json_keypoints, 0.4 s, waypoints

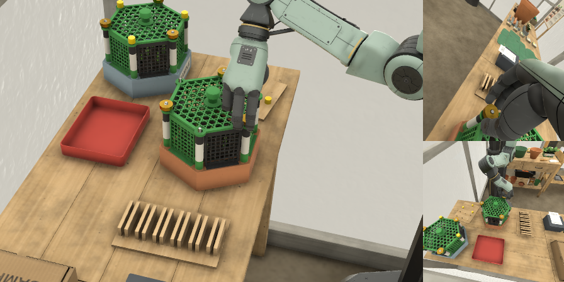R 342 -357 187, 2 1 -100, 80 60 2, 26, tips 20 33 149, 31 78 150, 8 79 150, -13 48 80. Camera 1018 432 1038, -44 -60 -67, -82 57 3
{"arm": {"points": [339.3, -358.4, 307.0, 323.1, -371.4, 186.5, 360.0, -343.5, 187.4], "thumb": [19.6, 33.4, 148.7], "index": [30.8, 78.4, 150.0], "middle": [8.3, 79.2, 149.5], "ring": [-13.4, 48.1, 79.6]}}

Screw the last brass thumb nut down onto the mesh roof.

{"arm": {"points": [338.8, -358.0, 307.0, 329.1, -363.0, 186.7, 353.2, -352.0, 187.2], "thumb": [20.9, 47.8, 144.9], "index": [29.9, 71.1, 148.0], "middle": [7.9, 72.9, 147.3], "ring": [-13.4, 48.6, 76.6]}}
